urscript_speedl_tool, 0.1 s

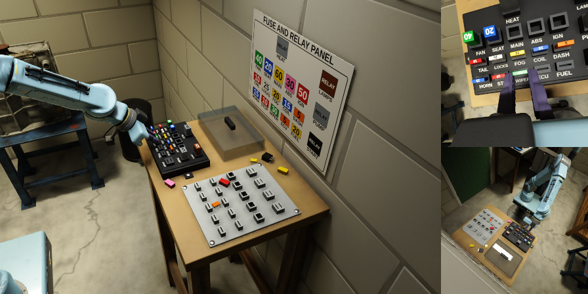R -206 604 801, 59 76 26, 41 0 -91, 17. Base. Camera 1509, 0 63 78, 100 0 0

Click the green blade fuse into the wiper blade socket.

speedl(in_tool([-0.019, 0.000, 0.023, 0.00, -0.04, -0.01]), a=5)
rq_move(255)
set_base([0.000, 0.000, 0.00])
